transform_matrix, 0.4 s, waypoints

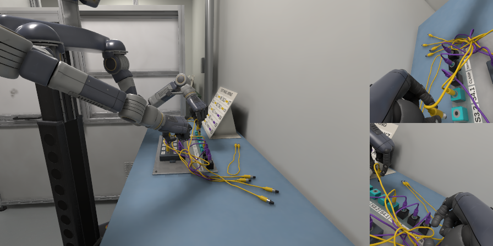R 510 -94 150, 1 47 -88, 81 52 28, 9, tips 18 30 107, 18 64 107, 7 43 74, -10 40 66, -21 39 59. L 531 165 138, 15 8 -99, -68 74 -5, 1, tips 14 -35 124, 16 -58 126, 7 -45 62, -11 -42 56, -22 -41 51. Base. Camera 716 -768 405, -25 93 -26, 97 26 -1
right matrix: -0.589 0.808 0.012 0.510 0.718 0.516 0.467 -0.094 0.371 0.283 -0.884 0.150; gripper: 0.009; thumb: 0.018 0.030 0.107; index: 0.018 0.064 0.107; middle: 0.007 0.043 0.074; ring: -0.010 0.040 0.066; little: -0.021 0.039 0.059
left matrix: -0.722 -0.675 0.150 0.531 -0.673 0.736 0.076 0.165 -0.161 -0.046 -0.986 0.138; gripper: 0.001; thumb: 0.014 -0.035 0.124; index: 0.016 -0.058 0.126; middle: 0.007 -0.045 0.062; ring: -0.011 -0.042 0.056; little: -0.022 -0.041 0.051
base: 0.000 0.000 0.000

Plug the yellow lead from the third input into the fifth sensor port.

right matrix: -0.589 0.808 0.010 0.510 0.717 0.518 0.467 -0.095 0.372 0.282 -0.884 0.150; gripper: 0.010; thumb: 0.018 0.029 0.106; index: 0.018 0.064 0.108; little: -0.021 0.039 0.060
left matrix: -0.662 -0.745 0.080 0.541 -0.745 0.666 0.038 0.202 -0.082 -0.034 -0.996 0.092; gripper: 0.000; thumb: 0.018 -0.062 0.113; index: 0.021 -0.032 0.114; little: -0.021 -0.041 0.051
